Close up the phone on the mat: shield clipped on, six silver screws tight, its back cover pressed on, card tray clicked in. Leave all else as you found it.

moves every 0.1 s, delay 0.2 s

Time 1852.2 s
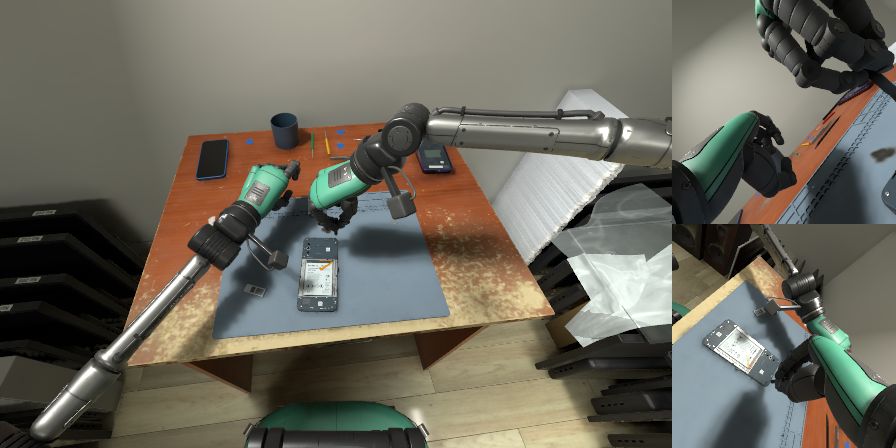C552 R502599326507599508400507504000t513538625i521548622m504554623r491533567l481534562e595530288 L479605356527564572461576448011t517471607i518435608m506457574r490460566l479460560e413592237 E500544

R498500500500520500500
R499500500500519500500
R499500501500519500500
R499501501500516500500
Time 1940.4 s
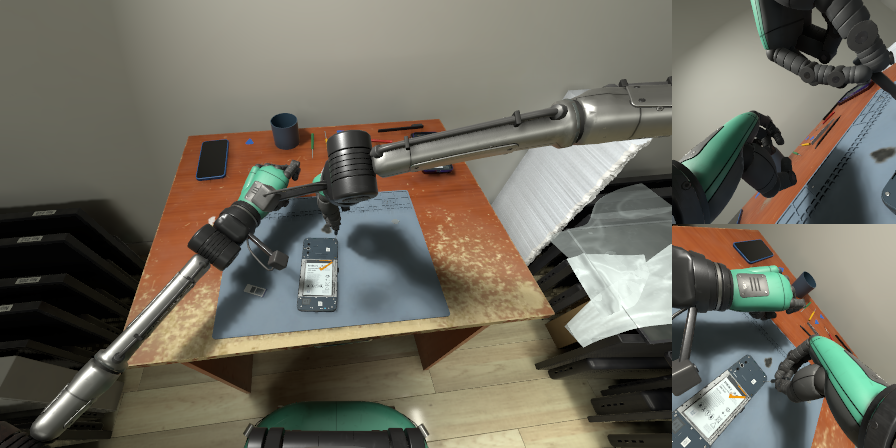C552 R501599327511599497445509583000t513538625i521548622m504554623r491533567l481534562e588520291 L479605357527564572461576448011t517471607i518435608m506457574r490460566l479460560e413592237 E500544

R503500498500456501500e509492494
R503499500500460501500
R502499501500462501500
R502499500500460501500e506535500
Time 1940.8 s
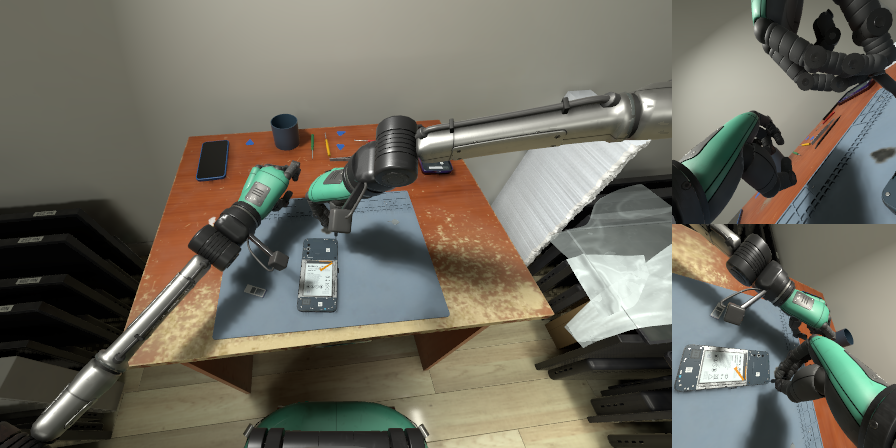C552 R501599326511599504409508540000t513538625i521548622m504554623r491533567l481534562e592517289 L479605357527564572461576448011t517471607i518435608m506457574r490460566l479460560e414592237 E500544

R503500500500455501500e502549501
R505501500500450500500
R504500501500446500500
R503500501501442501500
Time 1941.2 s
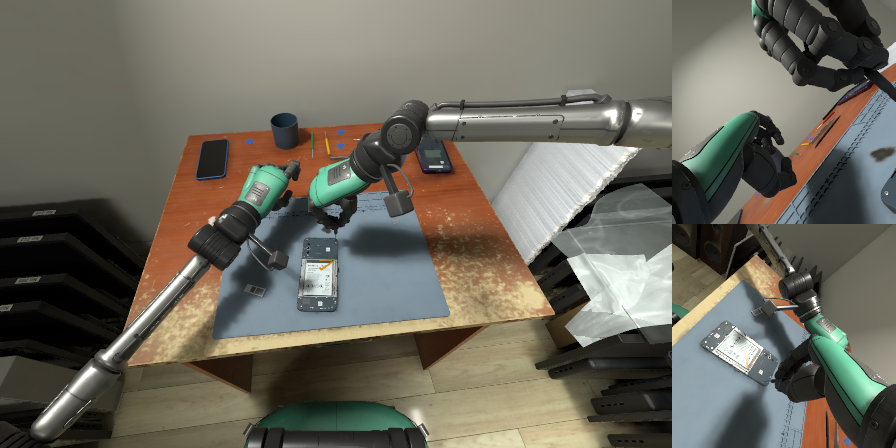C552 R502598326506599509401507484000t513538625i521548622m504554623r491533567l481534562e592532289 L479605356527564572461576448011t517471607i518435608m506457574r490460566l479460560e413592237 E500544

R503500502501440501500e460509515
R503500503501441501500
R502500503501449500500
R501501502501459499500e465497509
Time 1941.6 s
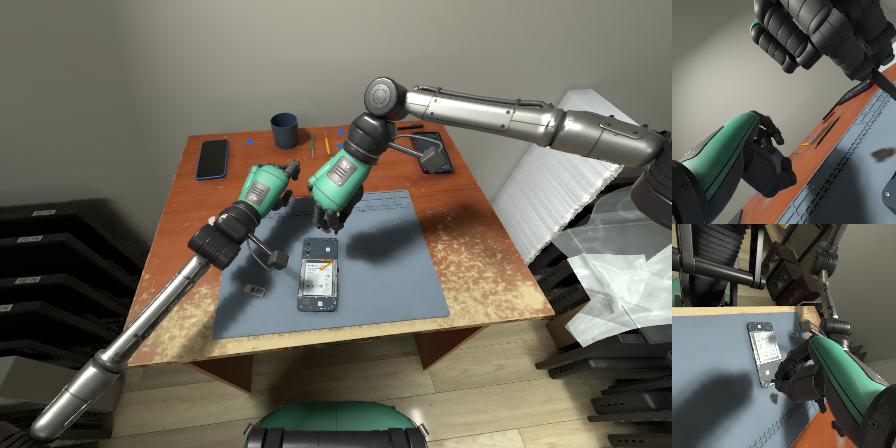C552 R503598327496599511442506419000t513538625i521548622m504554623r491533567l481534562e578536294 L479604356527564572461576448011t517471607i518435608m506457574r490460566l479460560e414591237 E500544

R501500502501477499500
R501500501501493499500
R501502500500503499500
R500502500500506499500
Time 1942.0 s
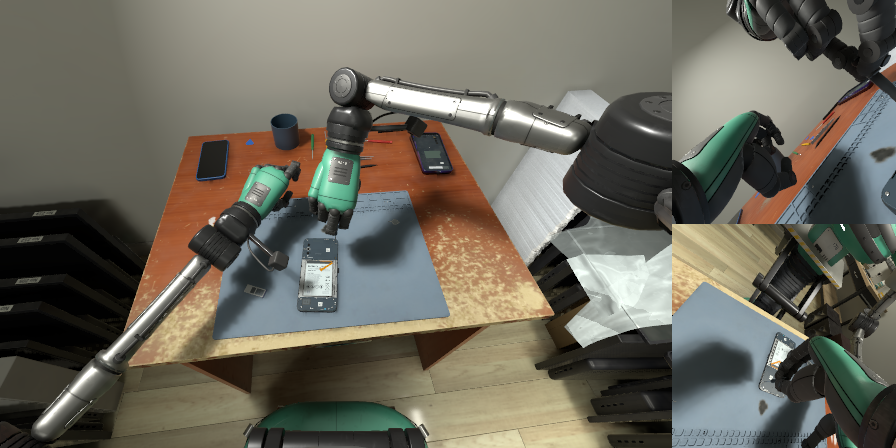C552 R504599328491599508485507401000t513538625i521548622m504554623r491533567l481534562e570536297 L479605357527564572461576448011t517471607i518435608m506457574r490460566l479460560e414592237 E500544

R500500500500505499500
hold
R500499500500501500500
R500500500
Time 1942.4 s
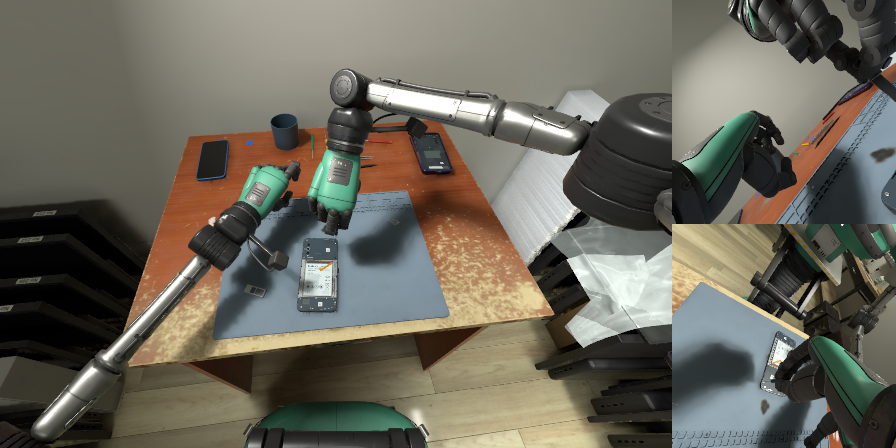C552 R504599328493599508479507402000t513538625i521548622m504554623r491533567l481534562e570536297 L479605357527564572461576448011t517471607i518435608m506457574r490460566l479460560e414592237 E500544

hold
R500500500500501500500
R500500499500503500500
R500500499500503500500
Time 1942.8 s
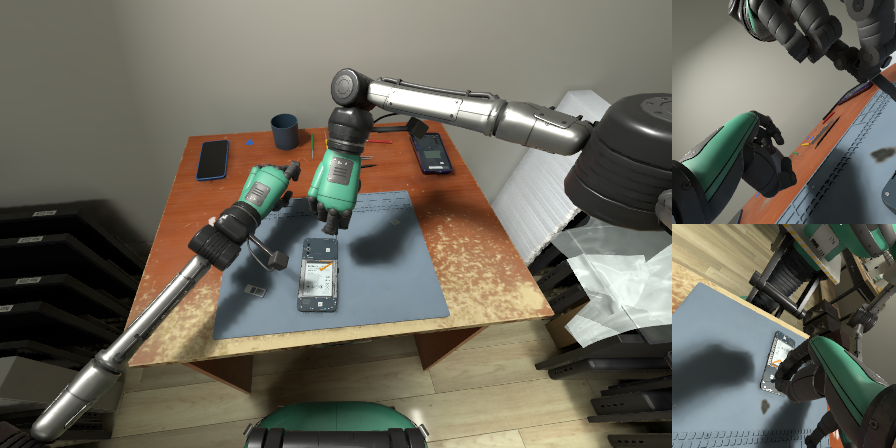C552 R504599328493599508479507402000t513538625i521548622m504554623r491533567l481534562e570537297 L479605357527564572461576448011t517471607i518435608m506457574r490460566l479460560e414592237 E500544

hold
hold
R500499500500502500500
R500499500500504500500
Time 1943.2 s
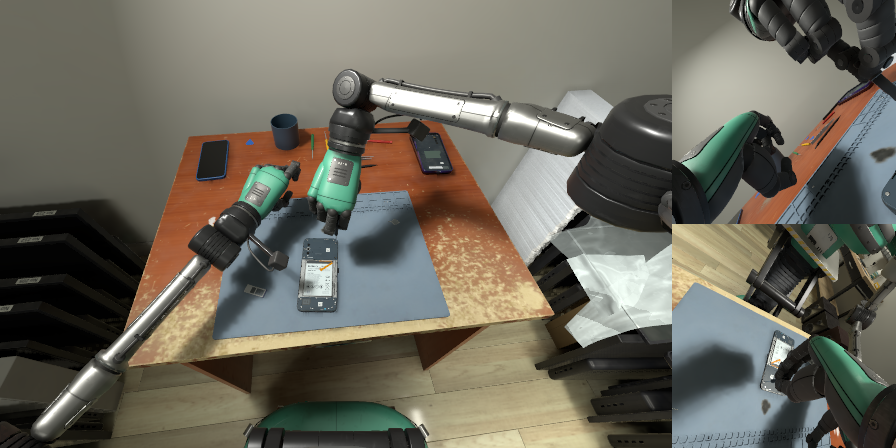C552 R504599327493599508476507403000t513538625i521548622m504554623r491533567l481534562e571537296 L479605357527564572461576448011t517471607i518435608m506457574r490460566l479460560e414592237 E500544

hold
hold
hold
R499500500500502500500
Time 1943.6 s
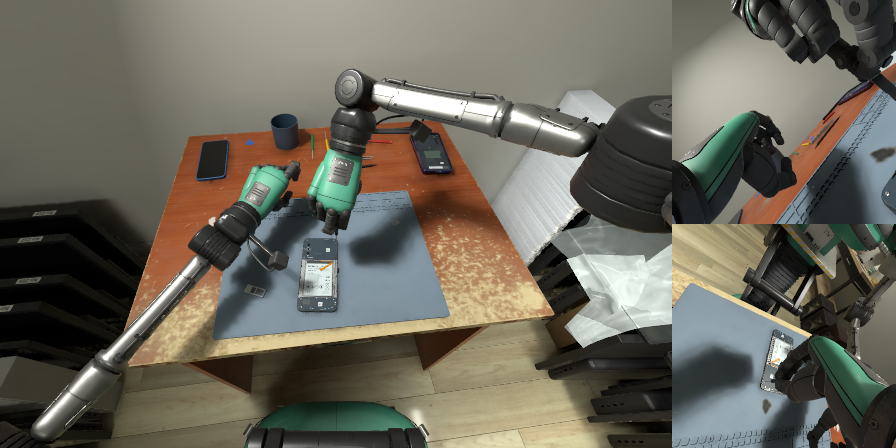C552 R504599328493599509472507404000t513538625i521548622m504554623r491533567l481534562e572537296 L479605357527564572461576448011t517471607i518435608m506457574r490460566l479460560e414592237 E500544

R499500499500504500500
hold
hold
hold
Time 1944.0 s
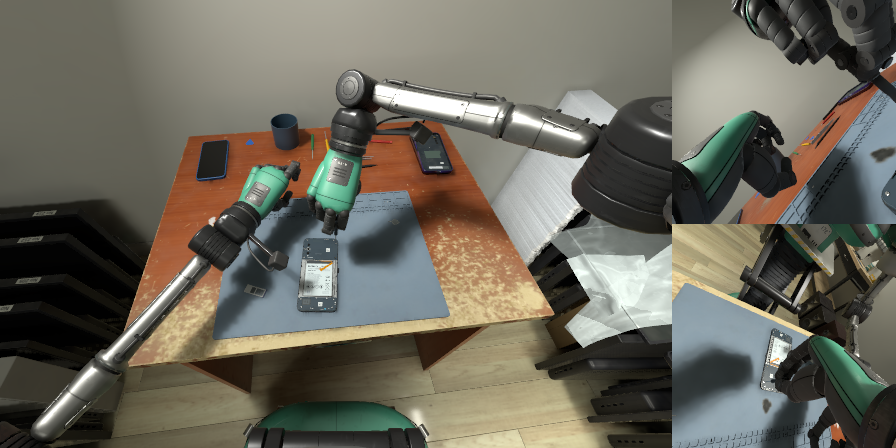C552 R504599327494599509469507405000t513538625i521548622m504554623r491533567l481534562e573537296 L479605357527564572461576448011t517471607i518435608m506457574r490460566l479460560e414592237 E500544

R500500500500502500500
R500500500500504500500
hold
hold
R500499500500502500500
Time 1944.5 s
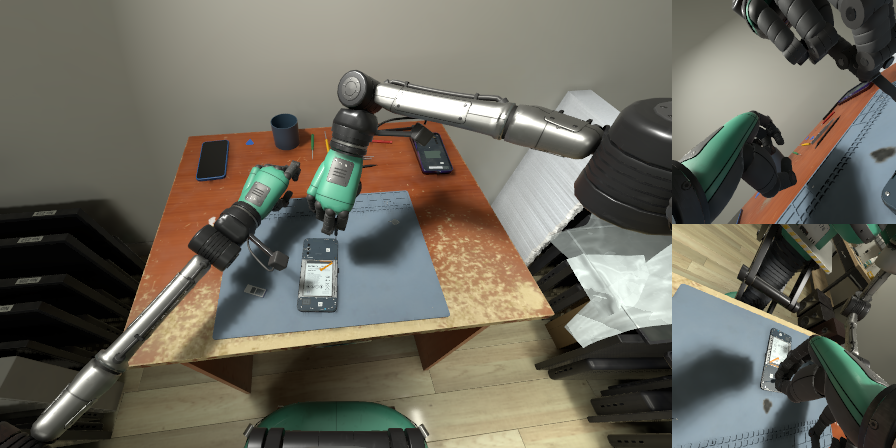C552 R504599327494599509466507406000t513538625i521548622m504554623r491533567l481534562e574537296 L479605357527564572461576448011t517471607i518435608m506457574r490460566l479460560e414592237 E500544

R500499500500504500500
hold
hold
hold
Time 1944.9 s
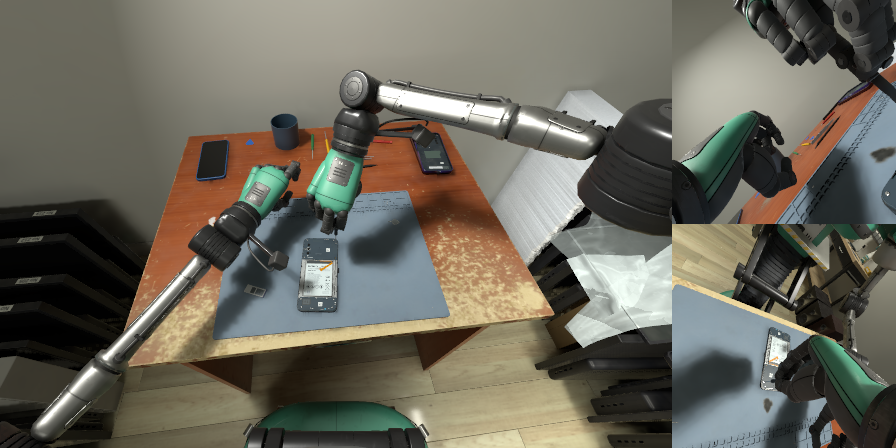C552 R504599327494599509463506407000t513538625i521548622m504554623r491533567l481534562e574537296 L479605357527564572461576448011t517471607i518435608m506457574r490460566l479460560e414592237 E500544

hold
R500501499
hold
R500501500
hold
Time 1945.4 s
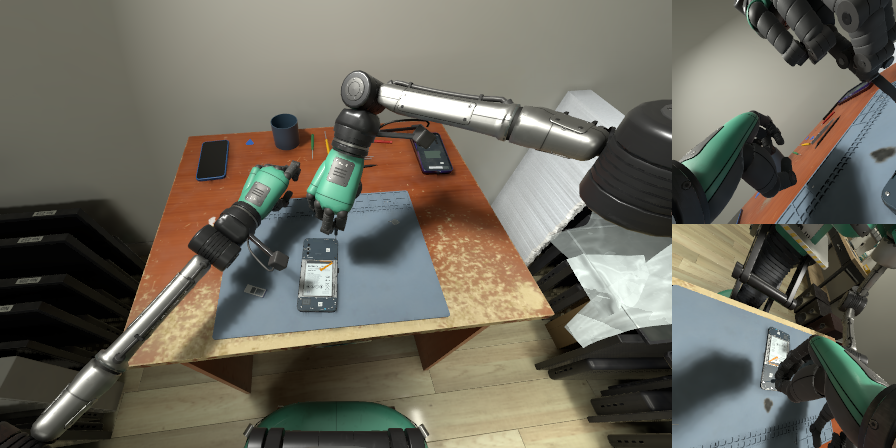C552 R504600327494599509463506408000t513538625i521548622m504554623r491533567l481534562e575537295 L479605357527564572461576448011t517471607i518435608m506457574r490460566l479460560e414592237 E500544

hold
hold
R500499500
R500498500
R500498500500501500500
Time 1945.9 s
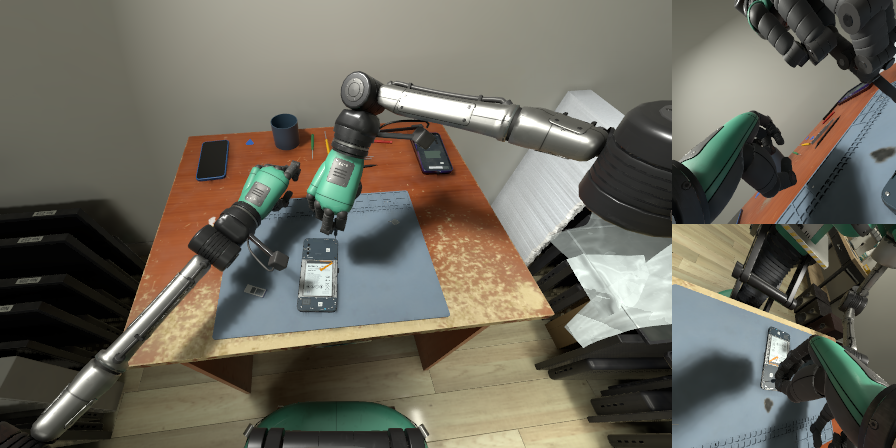C552 R504600327494599509463506407000t513538625i521548622m504554623r491533567l481534562e574537296 L479605357527564572461576448011t517471607i518435608m506457574r490460566l479460560e414592237 E500544

R500499499500502500500
R500500499500504500500
R500500499500504500500
R500500500500503500500
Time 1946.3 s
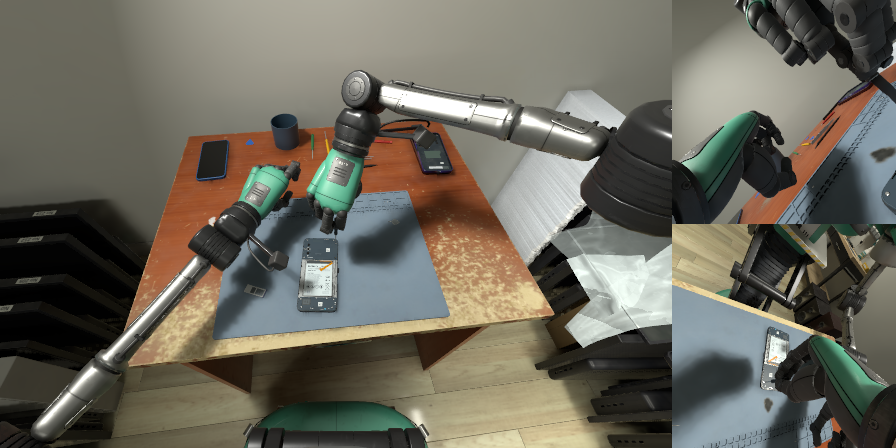C552 R504599327494599509460506409000t513538625i521548622m504554623r491533567l481534562e575537295 L479605357527564572461576448011t517471607i518435608m506457574r490460566l479460560e414592237 E500544

hold
hold
hold
R501499500500502500500
R500499499500504500500e504496500
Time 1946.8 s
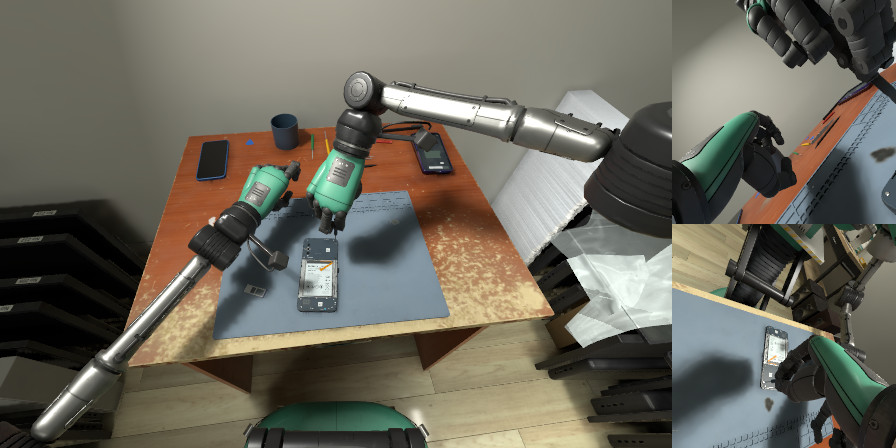C552 R503599327495599510458506410000t513538625i521548622m504554623r491533567l481534562e576538295 L479605357527564572461576448011t517471607i518435608m506457574r490460566l479460560e414592237 E500544

R500500499
hold
hold
hold
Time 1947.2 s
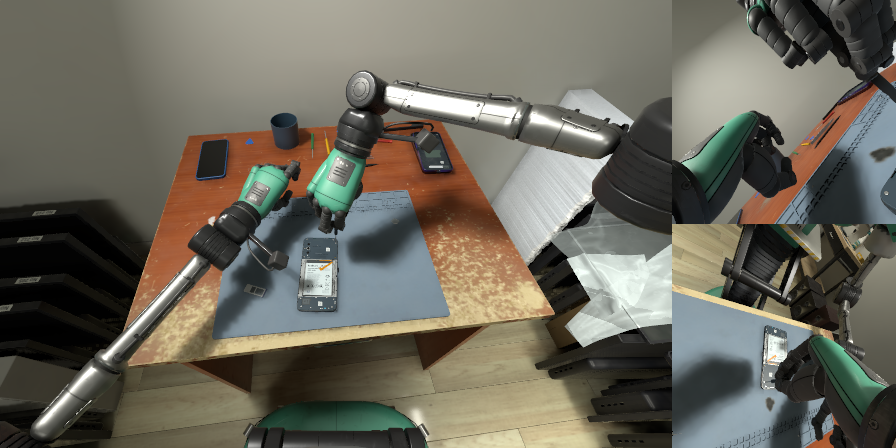C552 R504599327495599510454507411000t513538625i521548622m504554623r491533567l481534562e577536295 L479605356527564572461576448011t517471607i518435608m506457574r490460566l479460560e413592237 E500544

R500499500500502500500
R500499500500504500500
hold
R500500499
hold
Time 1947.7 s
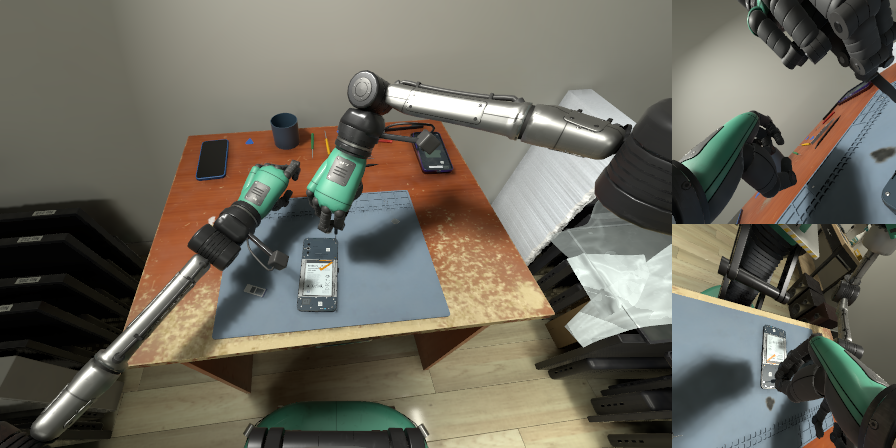C552 R504599327495599510451506413000t513538625i521548622m504554623r491533567l481534562e578536295 L479605356527564572461576448011t517471607i518435608m506457574r490460566l479460560e414592237 E500544

hold
hold
R500500500500502500500
R500500500500504500500
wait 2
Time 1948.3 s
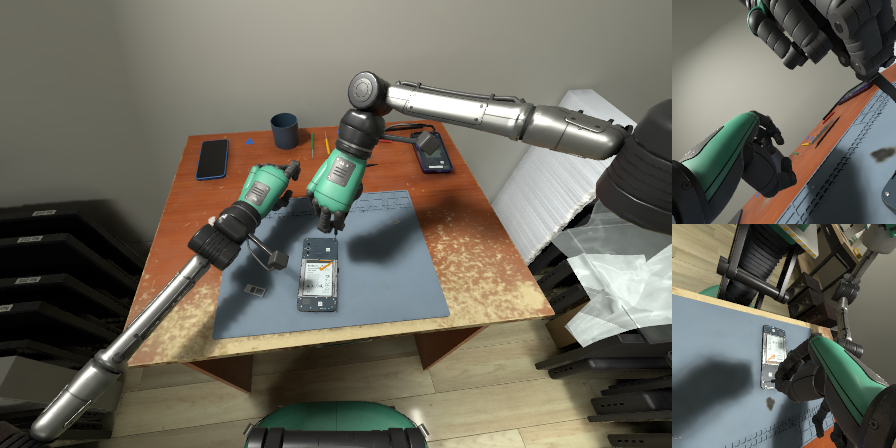C552 R504599327496599510450506414000t513538625i521548622m504554623r491533567l481534562e578536295 L479605356527564572461576448011t517471607i518435608m506457574r490460566l479460560e414592237 E500544

hold
hold
hold
hold
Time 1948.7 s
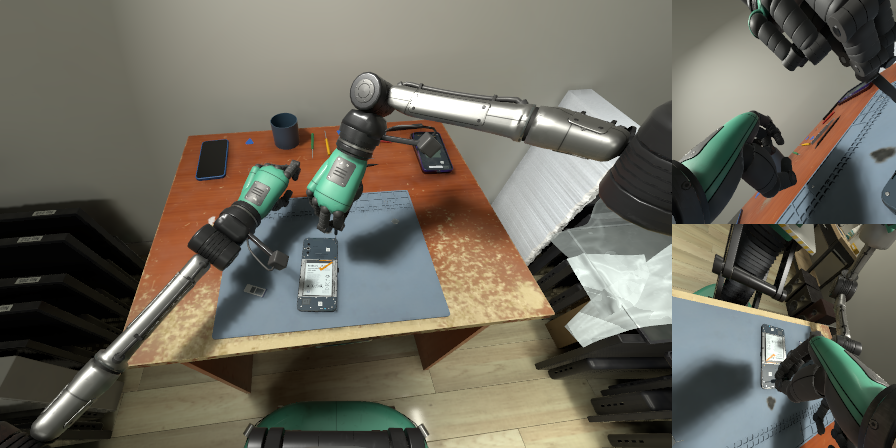C552 R503599327496599510448506415000t513538625i521548622m504554623r491533567l481534562e578537294 L479605356527564572461576448011t517471607i518435608m506457574r490460566l479460560e413592237 E500544

hold
hold
hold
R500499499500502500500
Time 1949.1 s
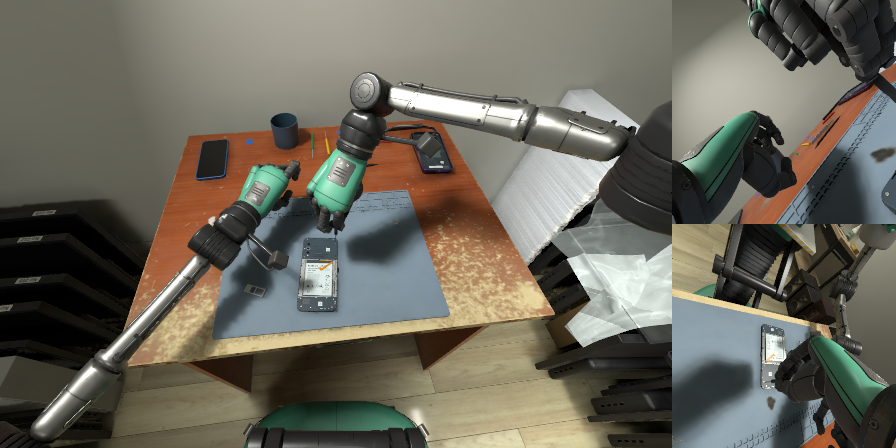C552 R504599327496599510448506415000t513538625i521548622m504554623r491533567l481534562e578536294 L479605356527564572461576448011t517471607i518435608m506457574r490460566l479460560e414592237 E500544

R500499499500504500500
hold
hold
hold
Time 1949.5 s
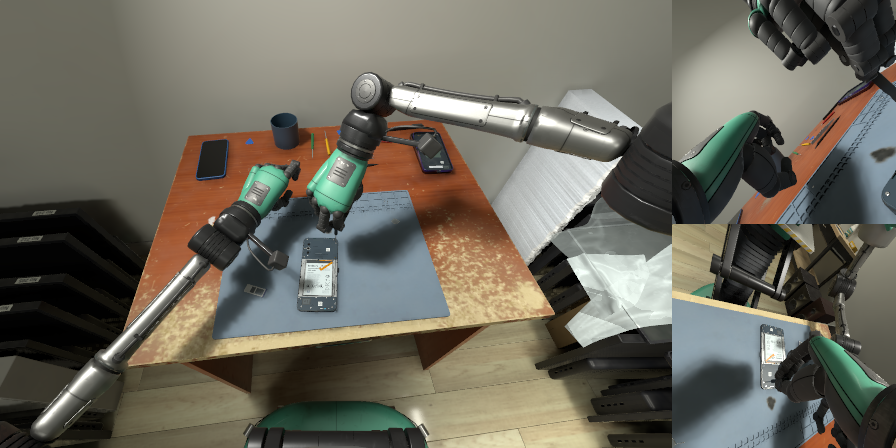C552 R504599327496599510445506416000t513538625i521548622m504554623r491533567l481534562e579536294 L479605356527564572461576448011t517471607i518435608m506457574r490460566l479460560e414592237 E500544

R500500500
hold
R500501500
hold
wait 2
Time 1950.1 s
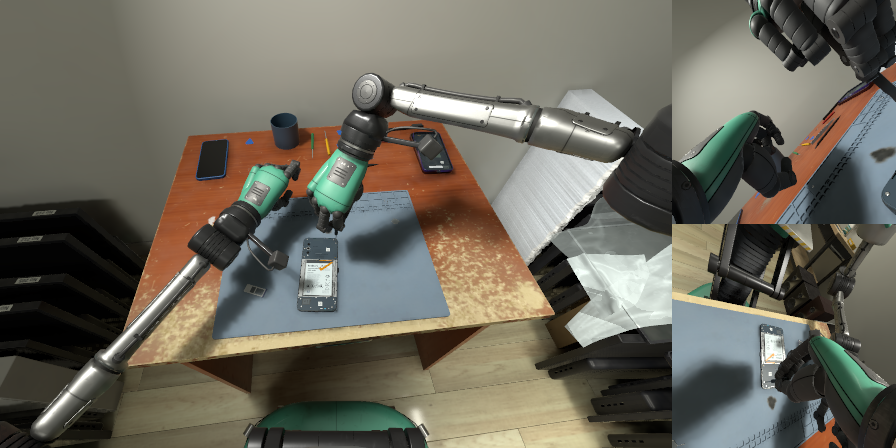C552 R504599327496599510445506417000t513538625i521548622m504554623r491533567l481534562e579537294 L479605356527564572461576448011t517471607i518435608m506457574r490460566l479460560e413592237 E500544

R500501500
hold
R501501500
hold
R500501500500504500500
R500501499500508500500
R500501499500511499500
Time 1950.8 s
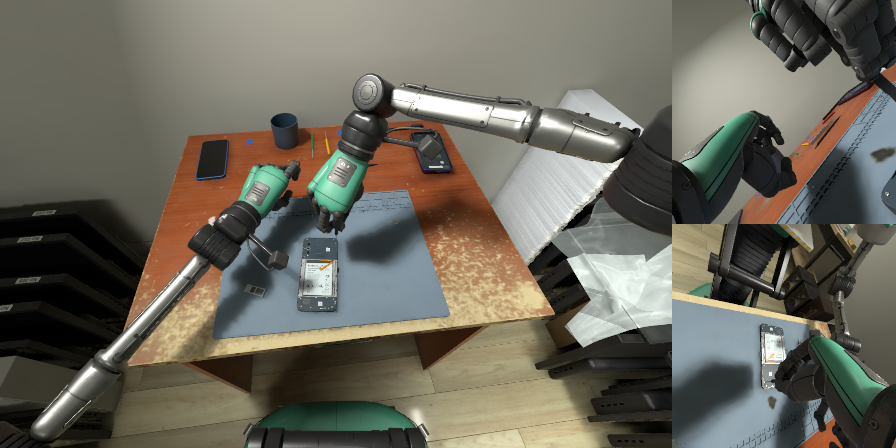C552 R504599327496599510445506417000t513538625i521548622m504554623r491533567l481534562e580537294 L479605356527564572461576448011t517471607i518435608m506457574r490460566l479460560e414592237 E500544

R500501499500514499500
R499501499500515500500
R499501499500516500500e511497496
R499501499499516500500
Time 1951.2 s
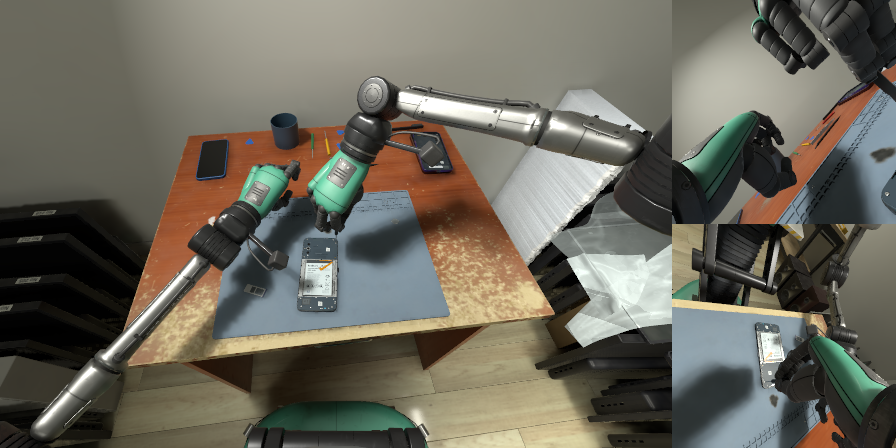C552 R503599327499599511430507429000t513538625i521548622m504554623r491533567l481534562e584537293 L479605356527564572461576448011t517471607i518435608m506457574r490460566l479460560e413592237 E500544

R499501499499516500500
R499501499500513500500
R500501500500510500500
R500501500500506500500
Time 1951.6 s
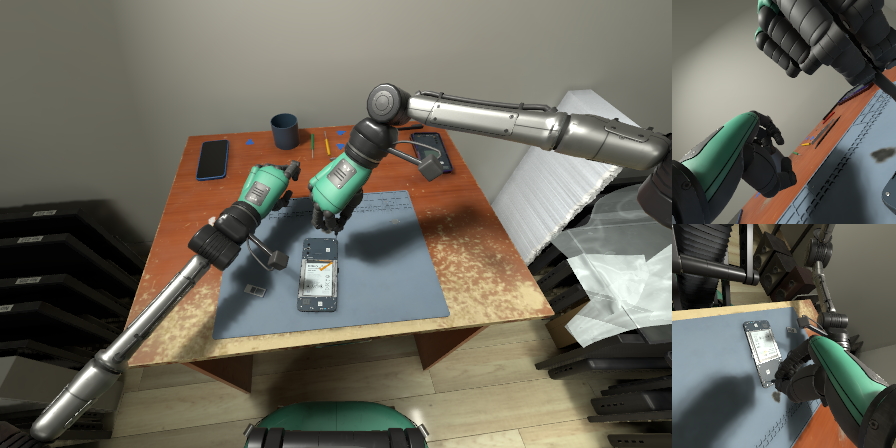C552 R503600326501599510418506443000t513538625i521548622m504554623r491533567l481534562e587536291 L479605357527564572461576448011t517471607i518435608m506457574r490460566l479460560e414592237 E500544

hold
hold
R500501500500505500500
R500501500500510500500
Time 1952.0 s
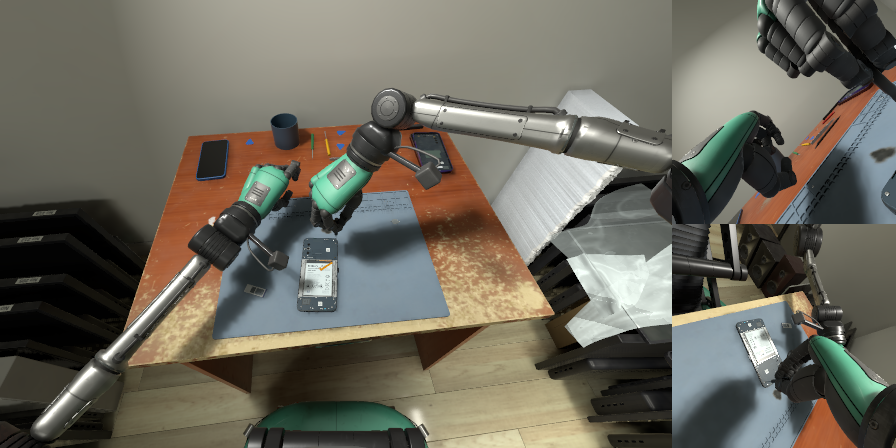C552 R503600326501599511414507449000t513538625i521548622m504554623r491533567l481534562e588536291 L479605357527564572461576448011t517471607i518435608m506457574r490460566l479460560e414592237 E500544

R500501499499514500500e507494497
R499501499499517500500
R498501499500519499500
R498501500500520499500
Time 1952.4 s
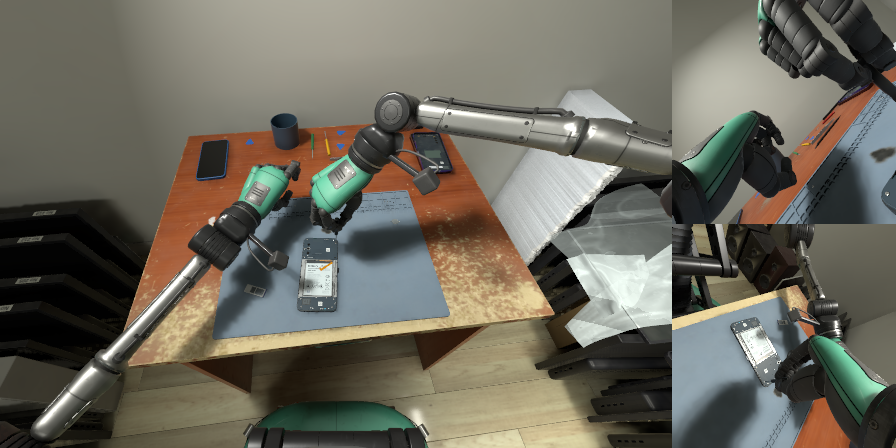C552 R503600326503599510408506461000t513538625i521548622m504554623r491533567l481534562e591534289 L479605357527564572461576448011t517471607i518435608m506457574r490460566l479460560e414592237 E500544

R499501500500519500500
R499501500500519500500
R499501500500520500500
R499501500500520500500e503489499
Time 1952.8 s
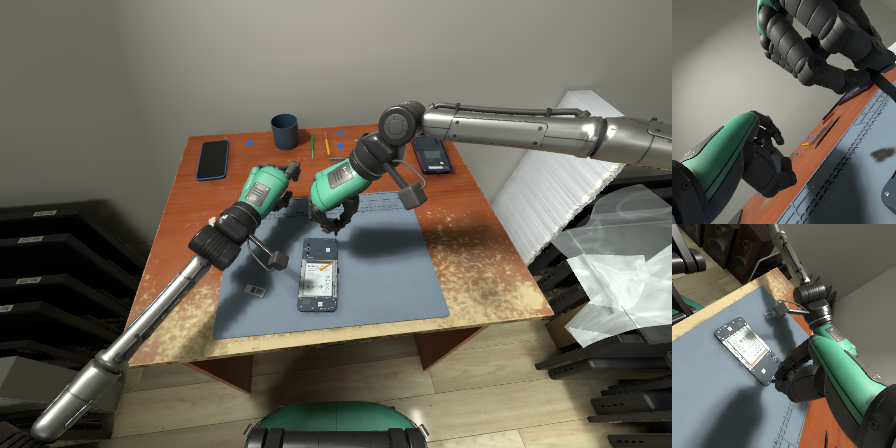C552 R502600326506599509401507490000t513538625i521548622m504554623r491533567l481534562e594532288 L479605357527564572461576448011t517471607i518435608m506457574r490460566l479460560e414592237 E500544

R499501500500520500500
R499501500499519500500
R499501500499516500500
R500501501500513500500
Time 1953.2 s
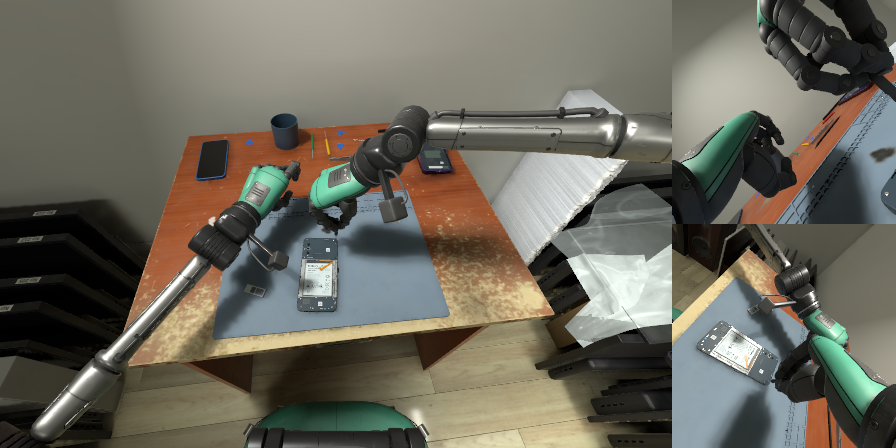C552 R502600326508599507401507514000t513538625i521548622m504554623r491533567l481534562e595528288 L479605357527564572461576448011t517471607i518435608m506457574r490460566l479460560e414592237 E500544

R500501500500508500500
R500501500
hold
hold
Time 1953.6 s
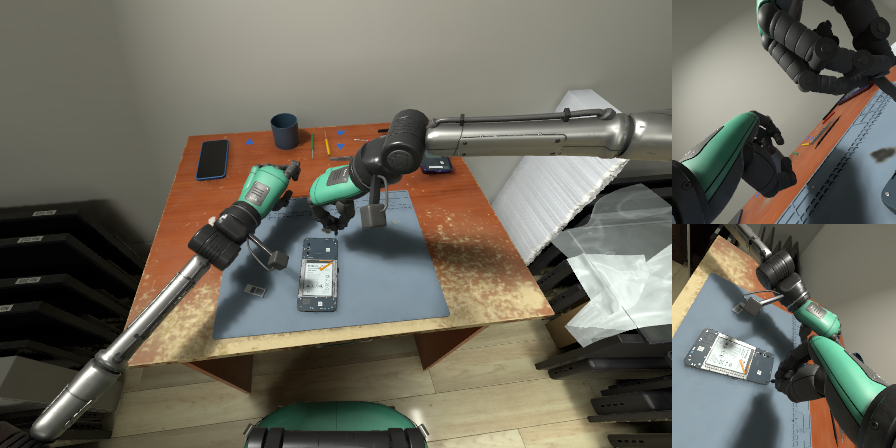C552 R501599326509600505405507529000t513538625i521548622m504554623r491533567l481534562e595527288 L479605357527564572461576448011t517471607i518435608m506457574r490460566l479460560e414592237 E500544

R500501500500504499500
R500501500500509499500
R499501501500514500500
R499501501500518500500
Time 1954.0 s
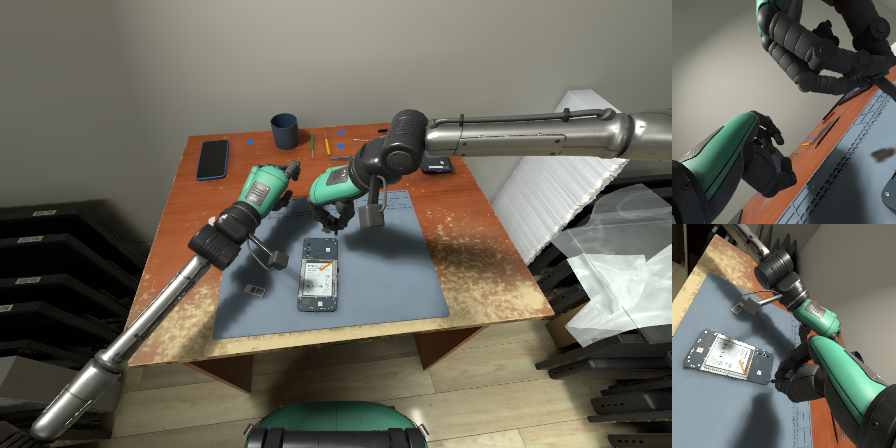C552 R501600326510599504406508533000t513538625i521548622m504554623r491533567l481534562e595526288 L479605357527564572461576448011t517471607i518435608m506457574r490460566l479460560e414592237 E500544

R499501501500520500500e497497502
R499501501500520500500
R499501501500519499500
R499501500499519499500
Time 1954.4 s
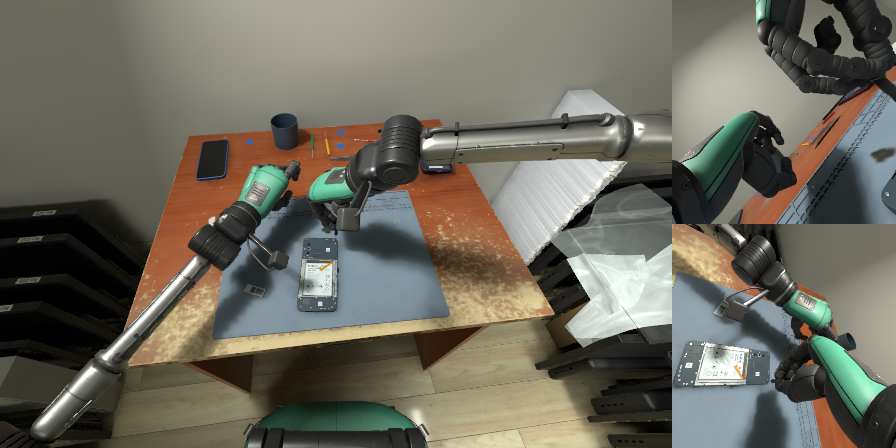C552 R501599326510599502417507555000t513538625i521548622m504554623r491533567l481534562e594525288 L479605356527564572461576448011t517471607i518435608m506457574r490460566l479460560e414592237 E500544

R500501501499520500500
R500501501500520500500
R499501501500520499500
R499501501500519499500
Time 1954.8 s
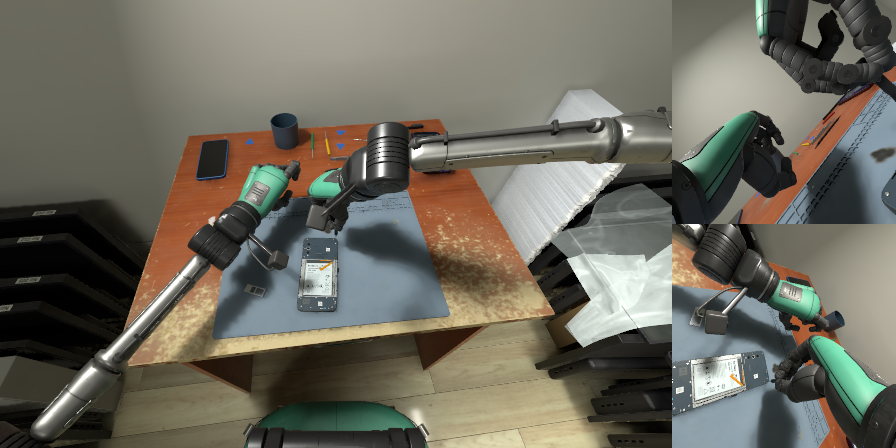C552 R501599327510599498434508575000t513538625i521548622m504554623r491533567l481534562e592527290 L479605356527564572461576448011t517471607i518435608m506457574r490460566l479460560e414592237 E500544

R500501501500517499500e490500505
R500501500500513500500
R500501500500508500500
hold
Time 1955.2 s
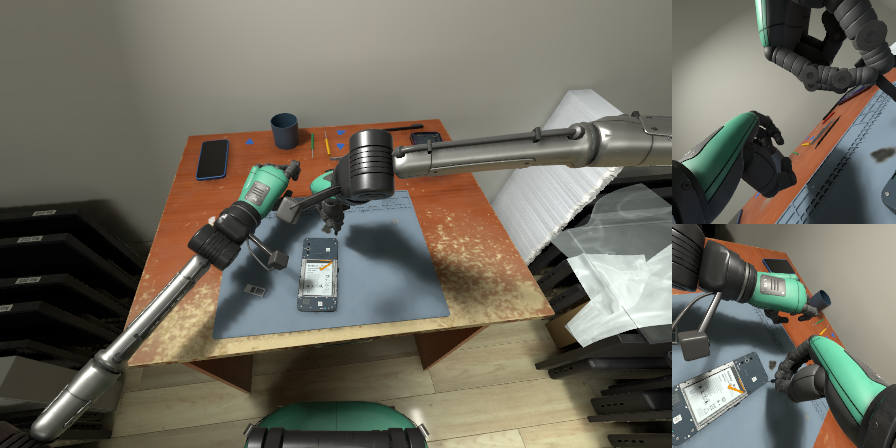C552 R501599327511599496454508588000t513538625i521548622m504554623r491533567l481534562e588527291 L479605356527564572461576448011t517471607i518435608m506457574r490460566l479460560e414592237 E500544

hold
R500501500500504500500
R500501501500509500500
R500501501499514499500
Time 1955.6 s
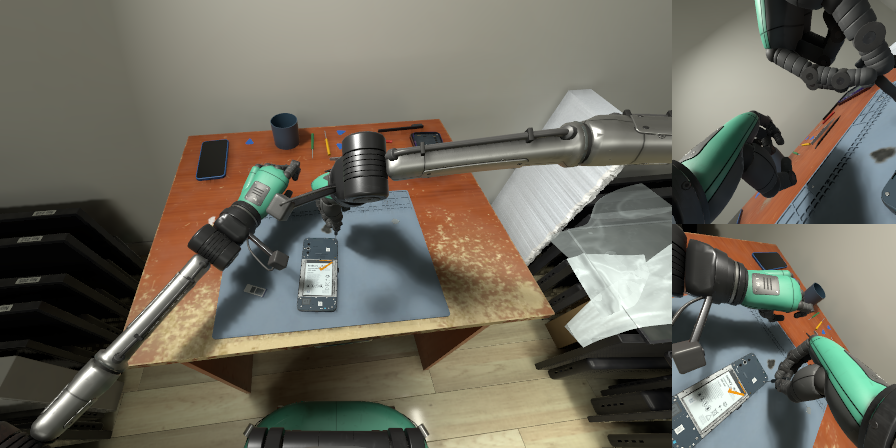C552 R500599327510599496459508591000t513538625i521548622m504554623r491533567l481534562e587528292 L479605356527564572461576448011t517471607i518435608m506457574r490460566l479460560e414592237 E500544

R500501501499518499500
R500501501500519500500
R501501501500520500500e486501505
R500501501500520499500
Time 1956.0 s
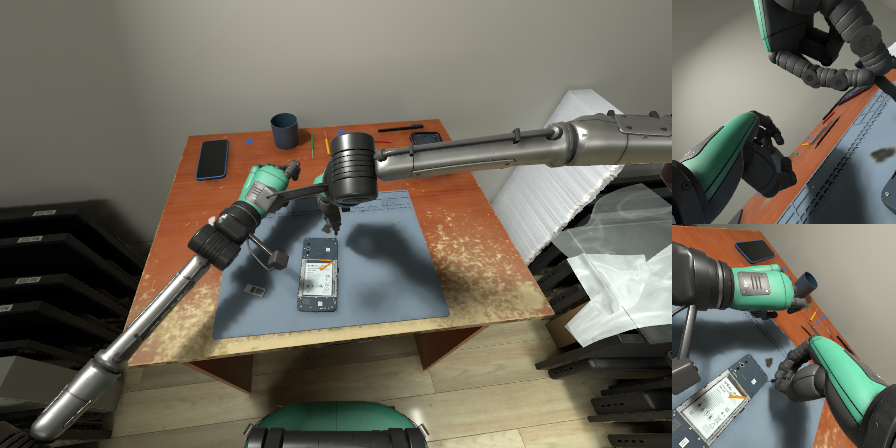C552 R500599328509599493478509597000t513538625i521548622m504554623r491533567l481534562e583529293 L479605356527564572461576448011t517471607i518435608m506457574r490460566l479460560e413592237 E500544

R500501501499520499500
R500502501499519500500
R501501501500519500500
R501501501500520499500
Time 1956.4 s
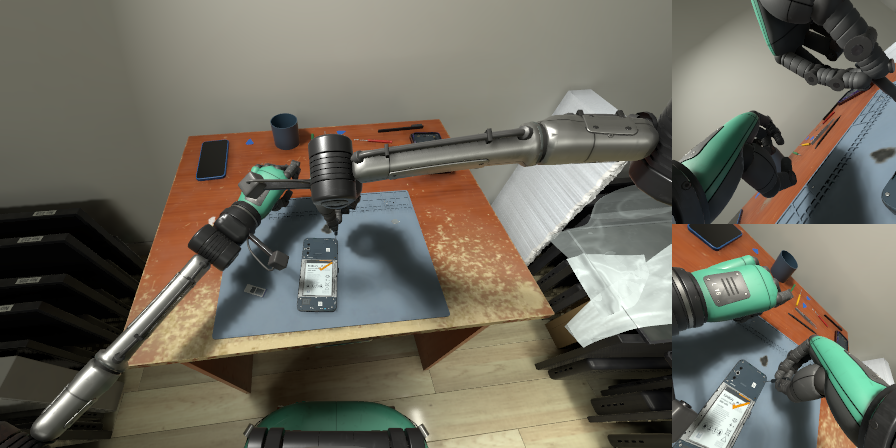C552 R500599328507599490505509599000t513538625i521548622m504554623r491533567l481534562e578530295 L479605357527564572461576448011t517471607i518435608m506457574r490460566l479460560e414592237 E500544

R501501501499519499500
R501501501499517500500e487502503
R500501501500513500500
R500501500500508499500
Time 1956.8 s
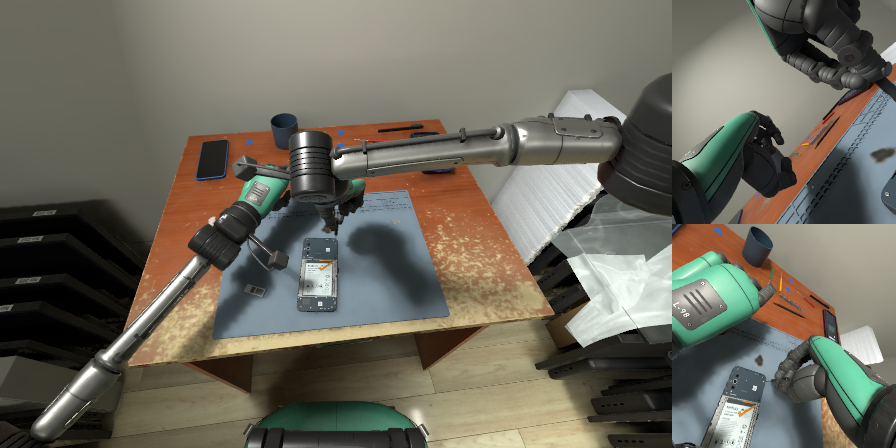C552 R501599329505599488530510595000t513538625i521548622m504554623r491533567l481534562e573532297 L479605357527564572461576448011t517471607i518435608m506457574r490460566l479460560e414592237 E500544

hold
hold
hold
R501501500500504500500
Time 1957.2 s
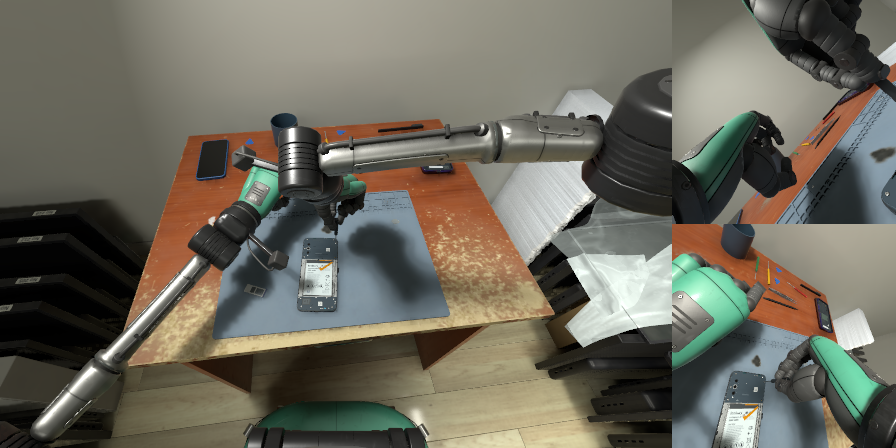C552 R501599329504599488539509591000t513538625i521548622m504554623r491533567l481534562e571532297 L479605356527564572461576448011t517471607i518435608m506457574r490460566l479460560e414592237 E500544

R501501500500509500500
R501502501500515500500
R500502501499518500500
R501501500499519500500
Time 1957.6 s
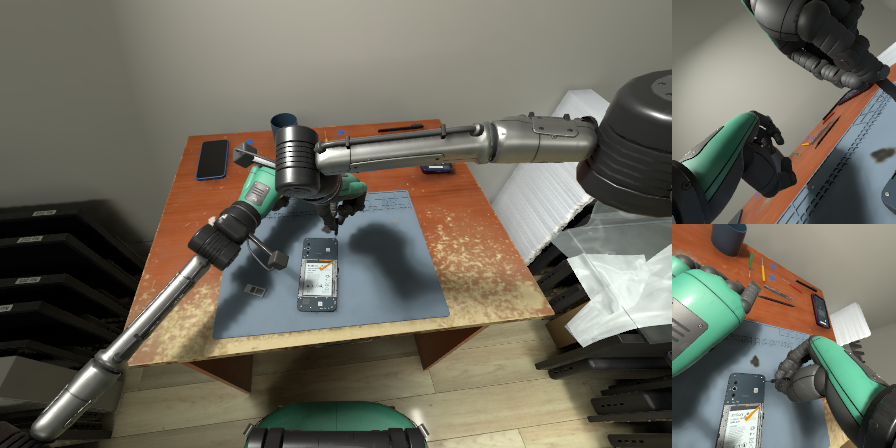C552 R501599329502599488552509585000t513538625i521548622m504554623r491533567l481534562e569533297 L479605356527564572461576448011t517471607i518435608m506457574r490460566l479460560e413592237 E500544

R501501500500520499500
R501502500500520499500
R501502500499520500500e488503501
R501501500499517500500e490496501
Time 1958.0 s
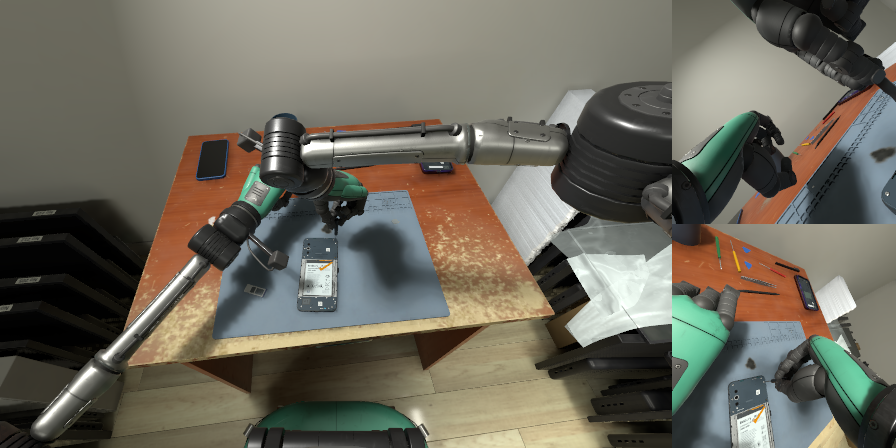C552 R501599329500599488571509570000t513538625i521548622m504554623r491533567l481534562e565536298 L479605356527564572461576448011t517471607i518435608m506457574r490460566l479460560e414592237 E500544

R501501501500513500500e491492502
R501501500500507499500
hold
hold
